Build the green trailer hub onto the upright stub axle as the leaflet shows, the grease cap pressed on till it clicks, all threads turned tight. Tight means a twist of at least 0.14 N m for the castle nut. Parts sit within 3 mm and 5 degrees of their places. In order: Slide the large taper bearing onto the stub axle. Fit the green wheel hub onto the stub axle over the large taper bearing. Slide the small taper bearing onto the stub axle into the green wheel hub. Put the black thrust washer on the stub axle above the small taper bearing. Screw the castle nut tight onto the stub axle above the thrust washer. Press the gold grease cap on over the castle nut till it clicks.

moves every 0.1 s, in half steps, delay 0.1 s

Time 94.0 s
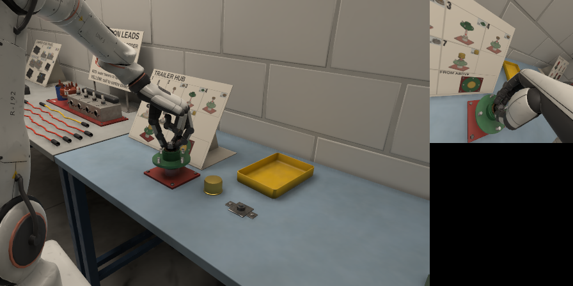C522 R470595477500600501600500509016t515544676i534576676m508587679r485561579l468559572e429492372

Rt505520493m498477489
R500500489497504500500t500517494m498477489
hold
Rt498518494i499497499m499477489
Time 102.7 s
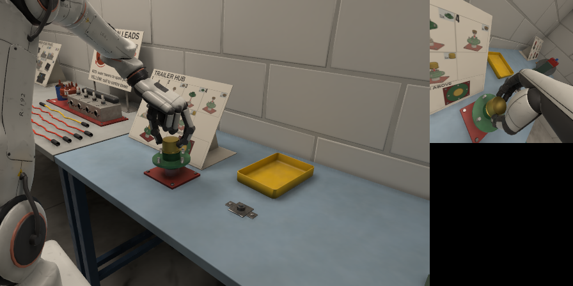C522 R470593475500600500598500480048t521531676i534601678m509599677r486562580l468560572e429495379

R500502497
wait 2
R500504497
R500510497
R500514497
R500518497
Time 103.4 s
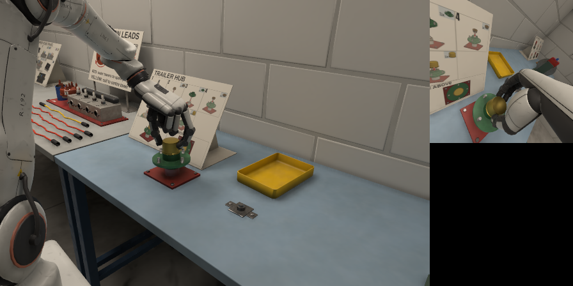C522 R470594475500600500598500480047t521531676i534600678m509599677r486562580l468560572e429495379

R500522497
R500524497t503532492
R500526497
R500528497
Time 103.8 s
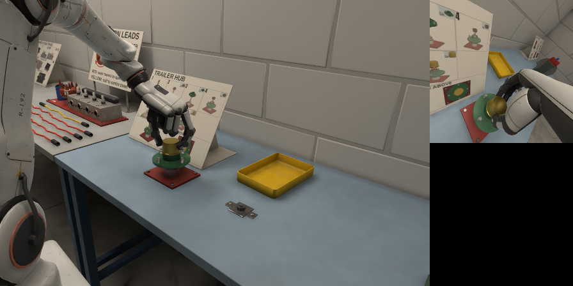C522 R470594475500600501598500480047t520531676i533600678m508599677r486562580l468560572e429495379

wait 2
R499516496
R499508496
R500502497
R500496497
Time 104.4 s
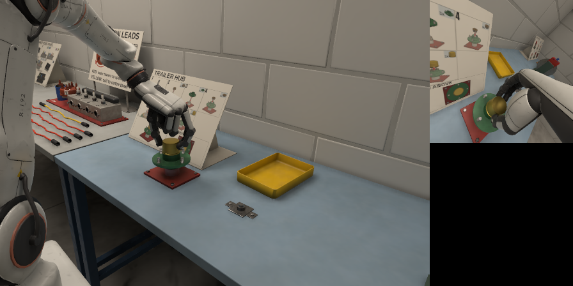C522 R470594475500600500598500481047t520531676i534600678m509599677r486562580l468560572e429495379

R500494497
R500492497
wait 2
R500492497t501516497i499492499m500492498
Rt500500499i500499500m500499500
Rt500499500i500501500m500501500
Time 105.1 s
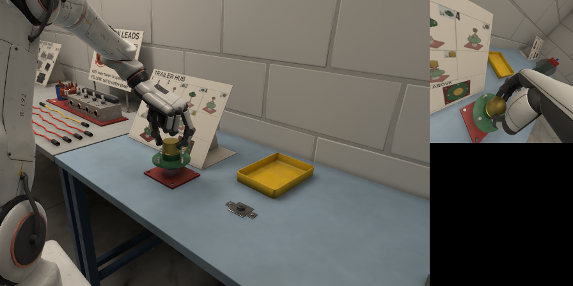C522 R470594475500600500598500480048t521530676i534601678m509599678r486562580l468560572e429495379

R500492497t500499500i500501500m500501500
Rt500499500i500502499m500502499
R499496499t500498500i500503500m500503500
R500486497t501492500i500509500m500510500r500497504l501498505
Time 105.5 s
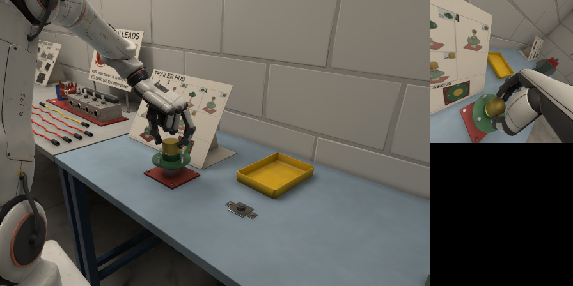C522 R470593475500600500598500480053t520528676i534603678m509602677r486562580l468560572e429495379

R500470497i500509500m500510500r500498504
R500442497i500506500m500507500r500497509l501497508
R500418497r500499506l500499505
R500406497l500500504
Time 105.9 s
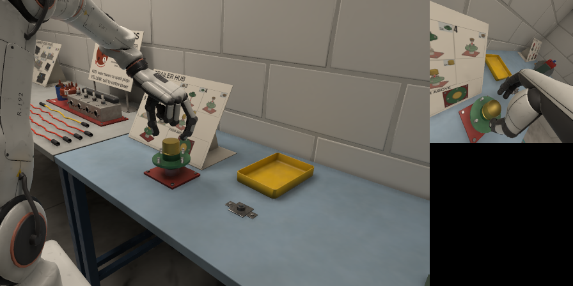C522 R470583475500600500598500480070t521521676i534612678m509612678r486558587l469556579e429494377

R501406499r500500503l501500502
R500428497r500500503l501500502
R500452497t500501500r500500503l501500502
R500480497r500500503l500500502
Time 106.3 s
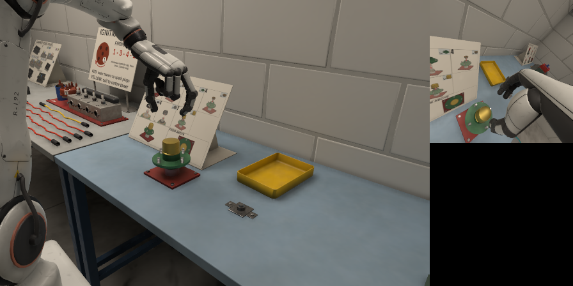C522 R470566475500600501598500480071t521520676i534612678m509612678r486558591l469556582e428492373

R501494499r500499502
Rr500499502l501499501
Rl501499501
hold
